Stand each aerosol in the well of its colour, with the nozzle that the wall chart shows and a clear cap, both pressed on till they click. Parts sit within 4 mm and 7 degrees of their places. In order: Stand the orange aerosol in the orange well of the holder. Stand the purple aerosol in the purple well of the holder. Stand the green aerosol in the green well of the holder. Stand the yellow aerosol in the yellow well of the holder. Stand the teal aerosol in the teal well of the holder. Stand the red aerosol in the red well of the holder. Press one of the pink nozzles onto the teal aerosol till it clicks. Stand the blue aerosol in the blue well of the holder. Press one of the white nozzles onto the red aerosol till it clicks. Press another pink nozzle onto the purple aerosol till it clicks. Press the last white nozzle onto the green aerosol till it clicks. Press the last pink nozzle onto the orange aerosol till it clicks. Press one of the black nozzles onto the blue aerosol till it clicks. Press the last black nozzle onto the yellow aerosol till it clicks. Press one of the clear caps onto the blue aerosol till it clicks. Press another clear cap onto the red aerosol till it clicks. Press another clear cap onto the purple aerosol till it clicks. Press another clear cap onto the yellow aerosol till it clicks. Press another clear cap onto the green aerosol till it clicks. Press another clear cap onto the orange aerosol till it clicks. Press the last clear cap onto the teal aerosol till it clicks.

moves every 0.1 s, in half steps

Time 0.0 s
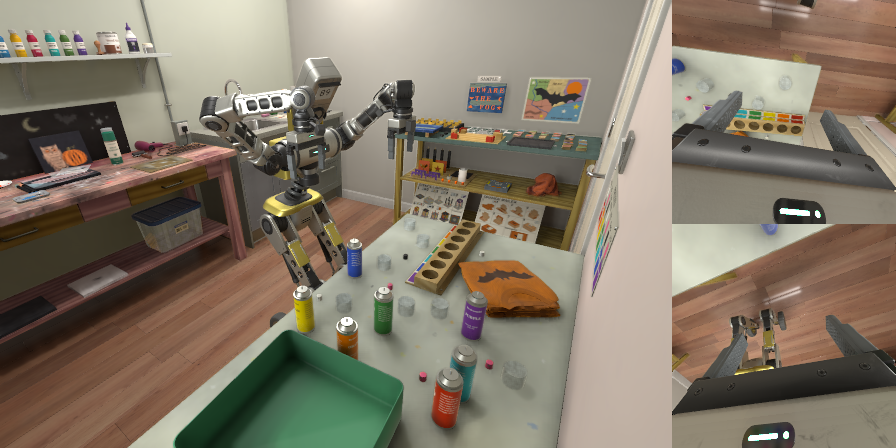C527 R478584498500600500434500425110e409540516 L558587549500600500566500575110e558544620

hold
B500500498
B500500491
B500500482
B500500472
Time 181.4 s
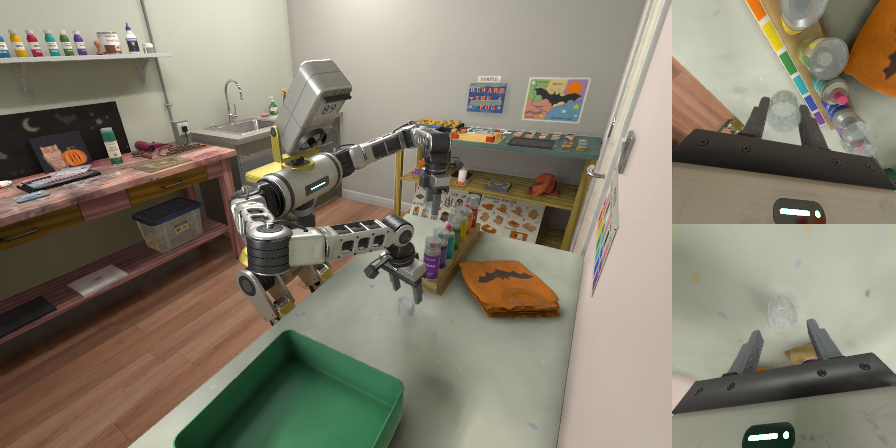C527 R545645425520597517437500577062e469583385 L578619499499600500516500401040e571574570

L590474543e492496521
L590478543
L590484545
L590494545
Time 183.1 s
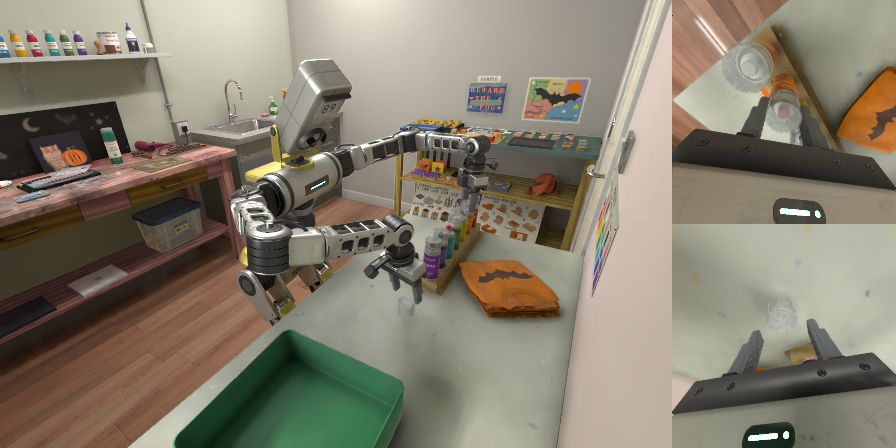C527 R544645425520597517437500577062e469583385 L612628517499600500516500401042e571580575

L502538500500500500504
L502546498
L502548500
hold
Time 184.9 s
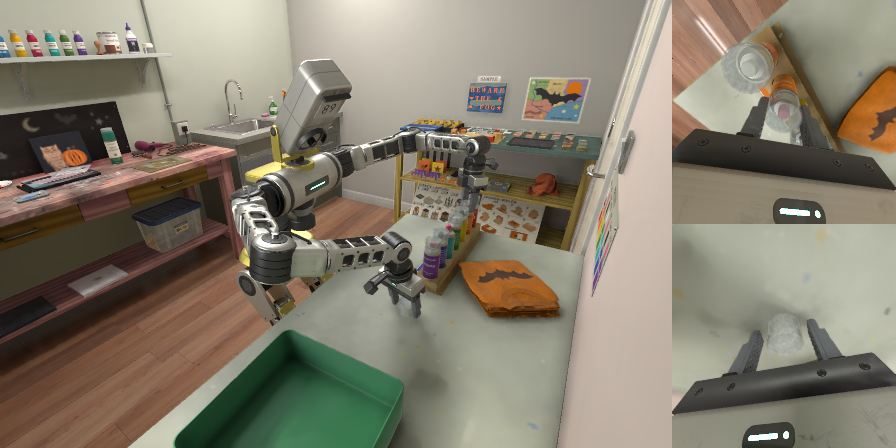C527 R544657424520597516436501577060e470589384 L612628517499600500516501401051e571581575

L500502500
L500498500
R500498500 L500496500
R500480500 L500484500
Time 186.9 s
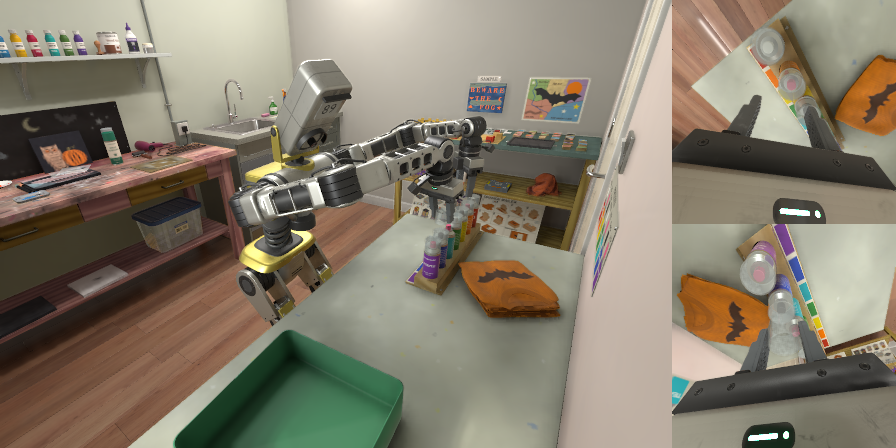C527 R577612469520597516436500577040e505567423 L607613518499600500516500401062e569575577

R551534569
R534546544
R516554518
R506552503
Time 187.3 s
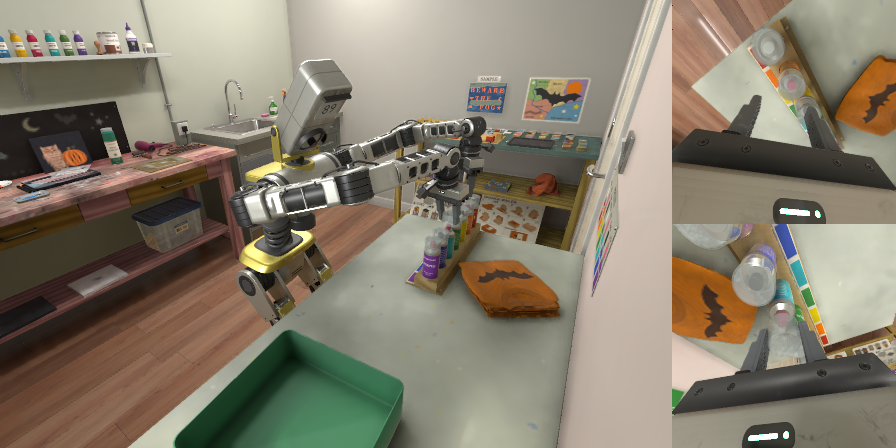C527 R585621479520597516436501577040e511573435 L607613518499600500516500401062e569575577

R500546500
R500530500
R500514498
R500508500
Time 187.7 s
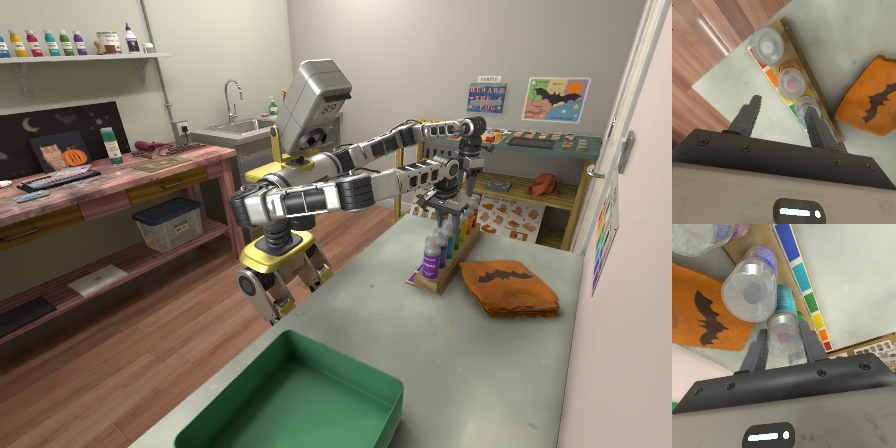C527 R585627479520597516436501577042e512576434 L607613518499600500516500401062e569575577

R500508500500500502504
hold
hold
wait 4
R500518502
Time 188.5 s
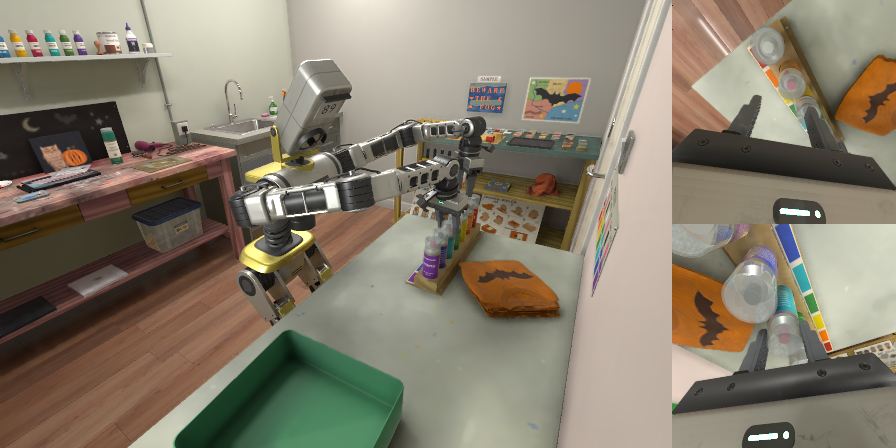C527 R585627479520597516436501577043e512576434 L607613518499600500516500401062e569575577

R502530502
R502540504
R502548504500500500500
hold
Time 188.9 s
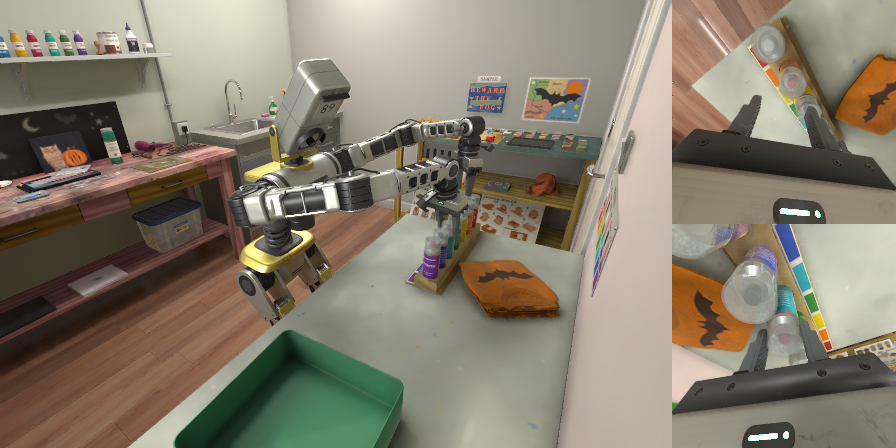C527 R585627479521596517437500577043e512576434 L606612518500600500516500401062e569575577

R502550504
hold
hold
R500526502
R500508502
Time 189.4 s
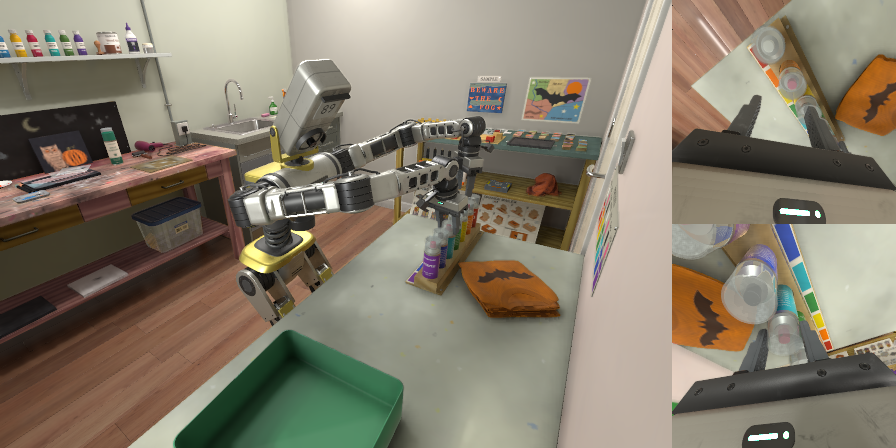C527 R585627479521596517437500577043e512576433 L607613518499600500516500401062e569575577

R500502502
hold
hold
R498502500
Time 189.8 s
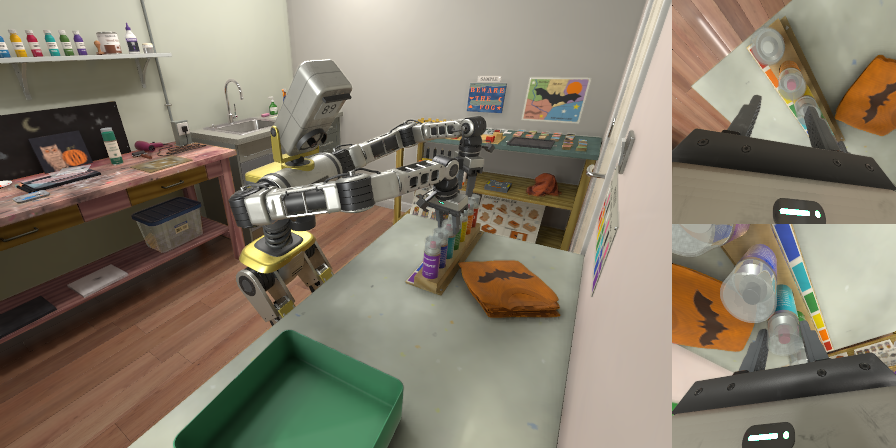C527 R585627479521597516436501577043e512576434 L607613518499600500516500401062e569575577

hold
hold
R500502500500500502511
hold
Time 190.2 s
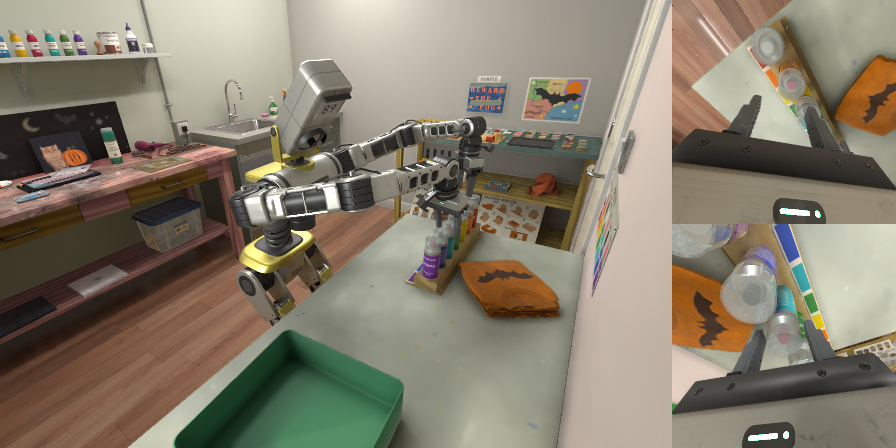C527 R585628479520597516436500577054e512576433 L607613518499600500516500401062e569575577

hold
hold
R500496500
R502474502
R506452505
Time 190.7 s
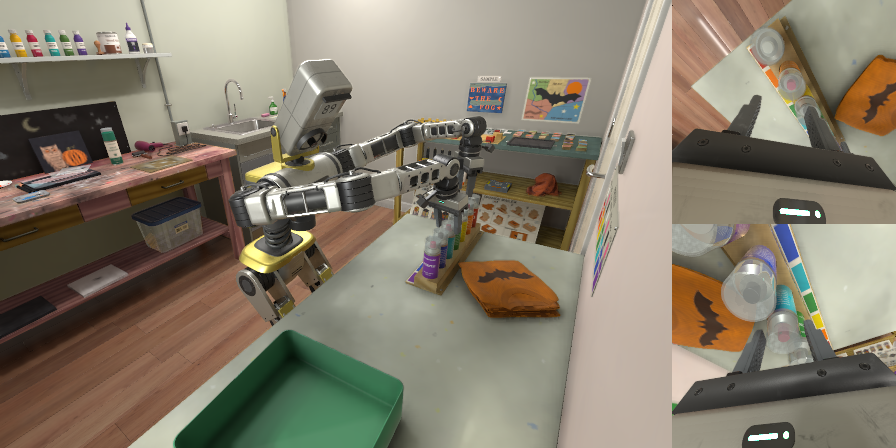C527 R585625479520597516436500577054e512575434 L607613518499600500516500401062e569575577

R506456505
R506474505
R504490502
hold
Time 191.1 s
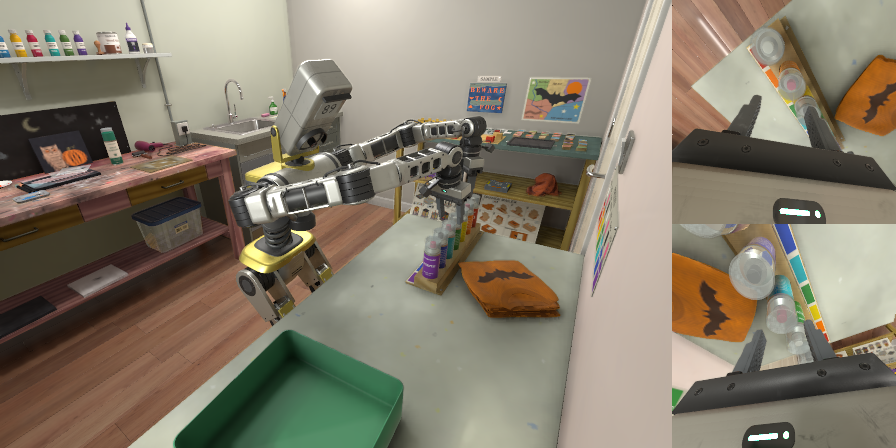C527 R586619480520597516436500577054e512572437 L607613518499600500516500401062e569575577

hold
R500500500500500500460
R500500500500500500460
R500500500500500500460
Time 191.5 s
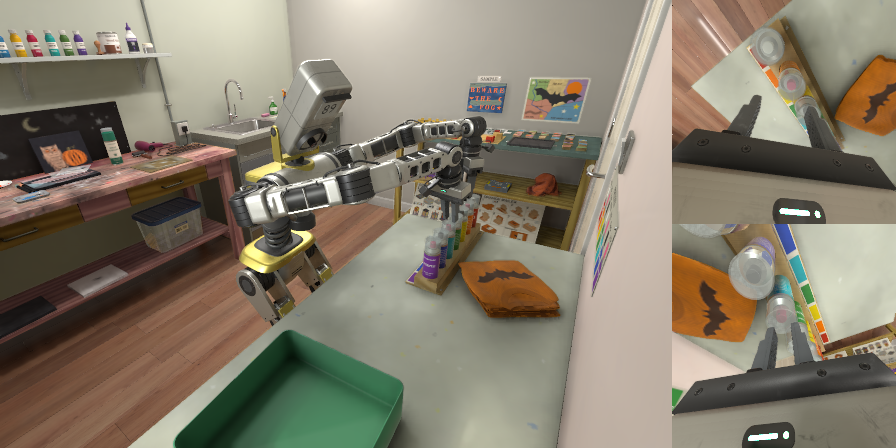C527 R586619480520597516436500577021e512572437 L607613518499600500516500401062e569575577

hold
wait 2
R500506500
R500514500
R502522500
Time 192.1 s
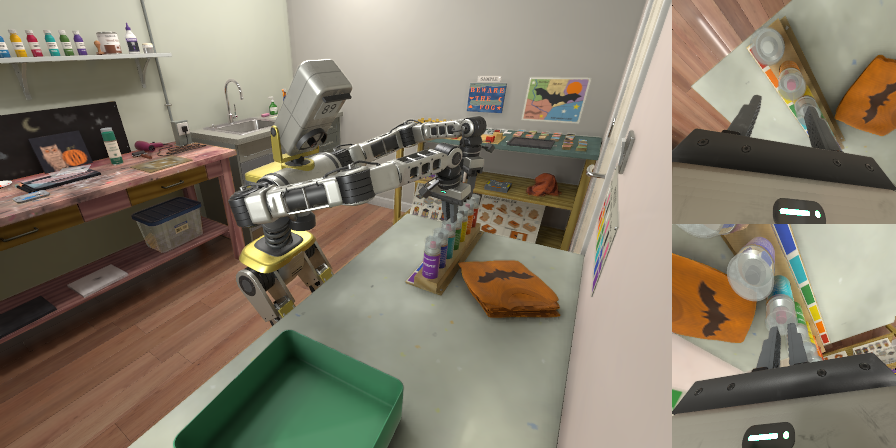C527 R586620480520597516436500577012e512573437 L607613518499600500516500401062e569575577

R502528500
R502536500
R504542502
R504546502
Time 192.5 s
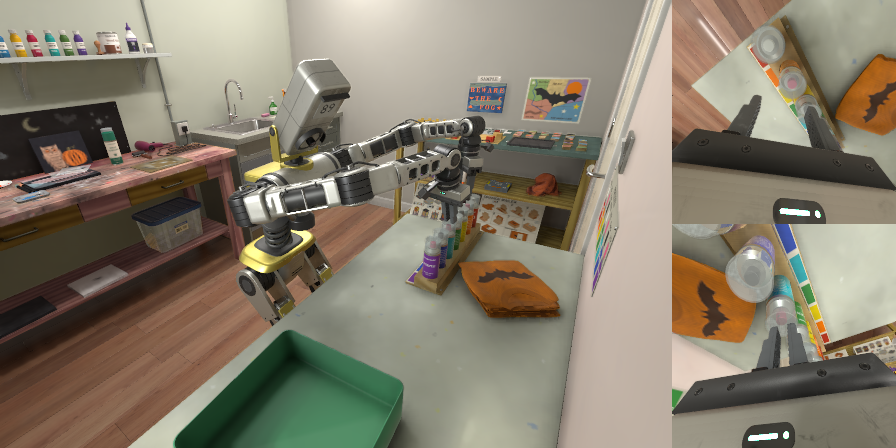C527 R586620480521596517437501577012e512573437 L606612518500600500516500401062e569575577

hold
hold
R502520500
R500498500
R498486502
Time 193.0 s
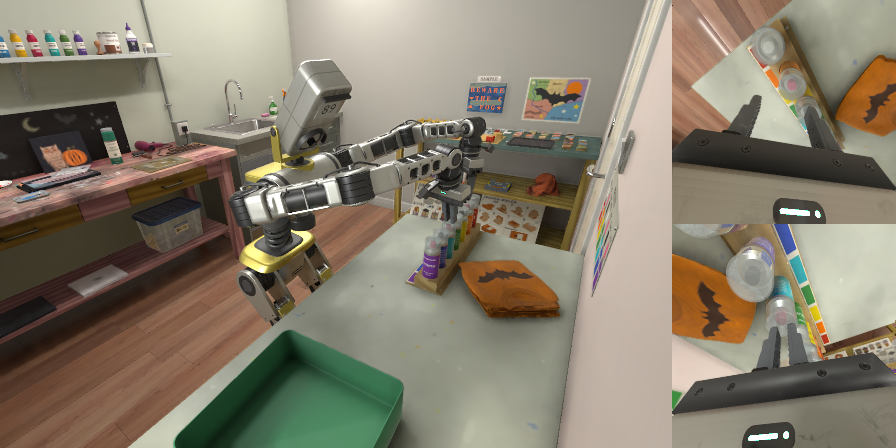C527 R586620480519597516436500577012e512573437 L607613518499600500516500401062e569575577

R491476507
R472462517500500498500
R455452528
R448450535500500498500
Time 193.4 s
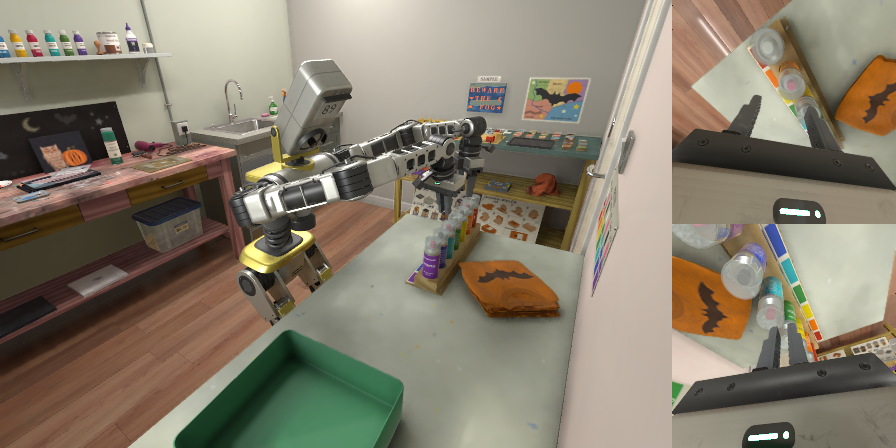C527 R582614483520597516436500577012e510568435 L607613518499600500516500401062e569575577

R448458535
R459470526e485468492
R474480516
R487492509
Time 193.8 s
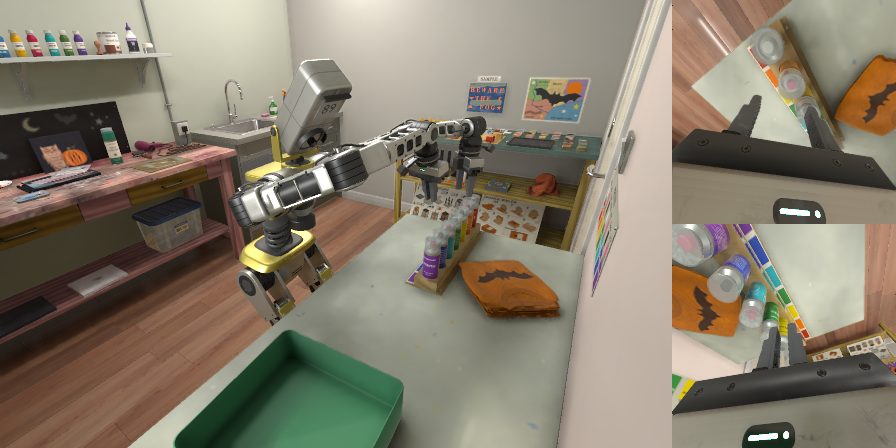C527 R572605490521596516436501577012e507561433 L607613518499600500516500401062e569575577

hold
hold
R502500500
hold
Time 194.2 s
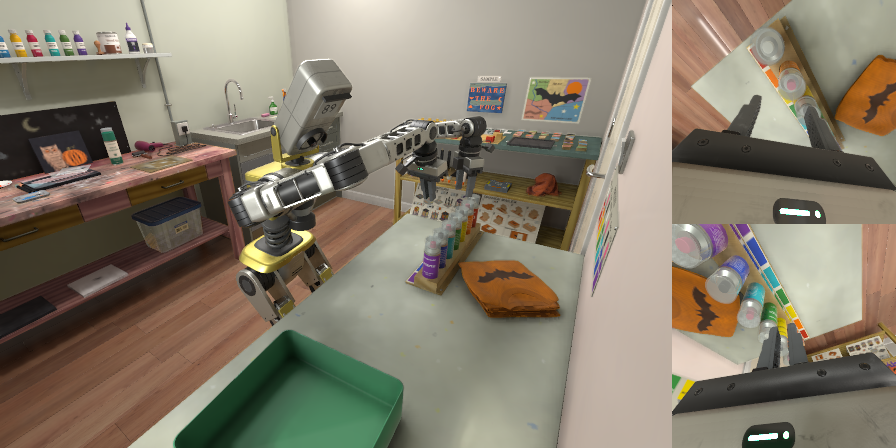C527 R571605490521596516436501577012e507561433 L607613518499600500516500401062e569575577

R500500500500500498540
R500500500500500498540
R500500500500500500540
R500500500500500500517
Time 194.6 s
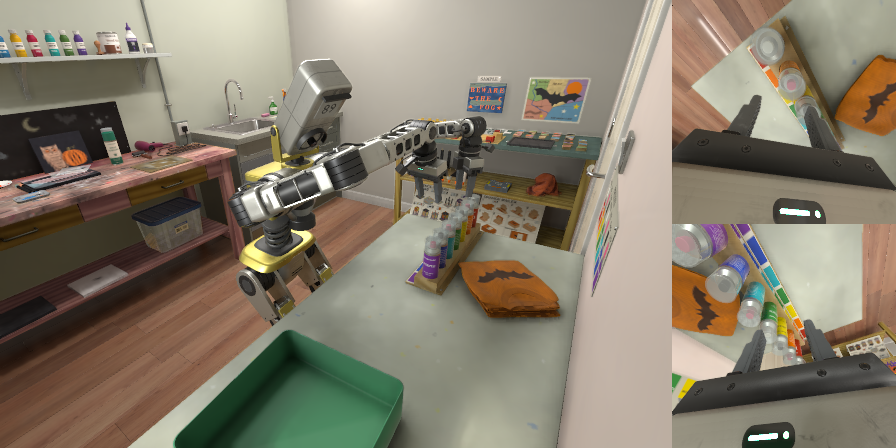C527 R571605490521596516436501577054e507561433 L607613518499600500516500401062e569575577

hold
hold
hold
hold
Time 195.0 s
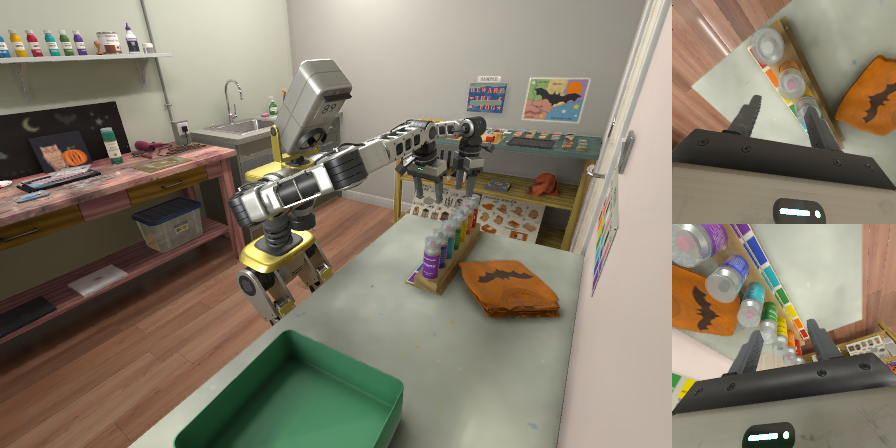C527 R571605490522596516436501577062e507561433 L607613518499600500516500401062e569575577

hold
hold
hold
hold
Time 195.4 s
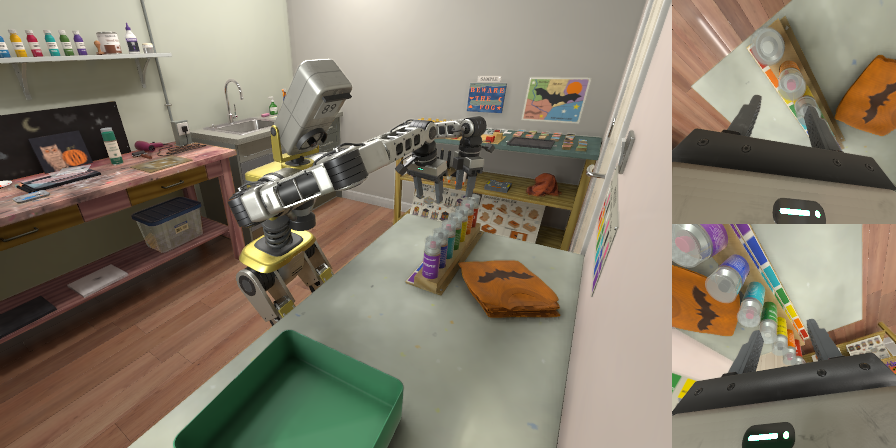C527 R571605490522596516436501577062e507561433 L607613518499600500516500401062e569575577

done
